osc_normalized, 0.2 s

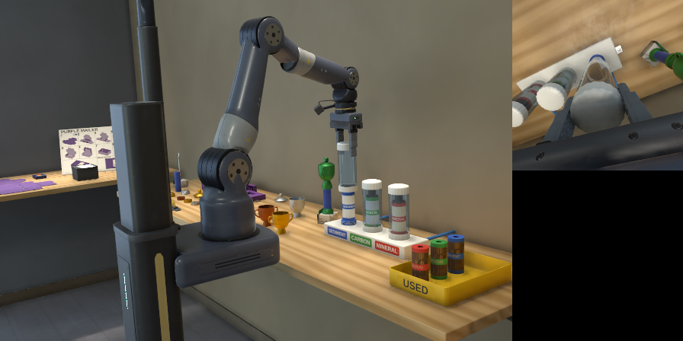R 518 56 271, 1 0 -100, 12 99 0, 57. Base. Camera -582 -1233 503, 51 85 -16, 85 -52 -5

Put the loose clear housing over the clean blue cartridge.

[0.000, -0.002, -0.252, 0.000, 0.000, 0.000, 0.06, 0.000, 0.000, 0.000]
